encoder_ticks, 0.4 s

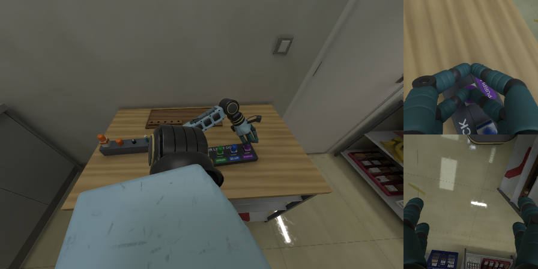R joints 129 50 -117 116 -67 83 149, 411 -182 274, 0 0 -100, 0 100 0, 112, tips 19 -66 131, 19 66 131, -19 66 131, -19 -66 131. L joints -21 38 35 113 72 -79 49, 425 415 117, 54 -34 -77, -53 -85 0, 0, tips 19 6 130, 19 -7 130, -19 -8 130, -19 5 130. Torso joints 718. Base. Head 74 47. Camera 73 77 618, 18 65 -73, 96 -27 0
3511,2614,717,3370,1288,2997,3745,112,19,-66,131,19,66,131,-19,66,131,-19,-66,131,1811,2483,2443,3337,2868,1154,2610,0,19,6,130,19,-7,130,-19,-8,130,-19,5,130,718,0,0,2048,2892,2586

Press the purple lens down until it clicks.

3507,2605,717,3360,1290,2996,3743,112,19,-66,131,19,66,131,-19,66,131,-19,-66,131,1817,2476,2419,3308,2856,1176,2589,0,19,5,130,19,-3,129,-19,-4,129,-19,2,129,718,0,0,2048,2890,2585
